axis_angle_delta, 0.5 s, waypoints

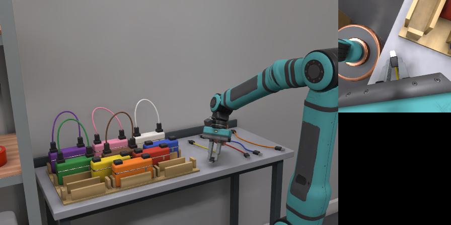R 456 -34 35, -11 42 -90, 96 29 2, 19. Base. Camera -441 1145 645, 67 -69 -27, -72 -69 -3

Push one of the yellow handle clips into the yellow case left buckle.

position: 5.6 -4.2 12.8; rotation: -0.25 -0.43 0.87 37.0; gripper: 0.0
base: 0.0 0.0 0.0
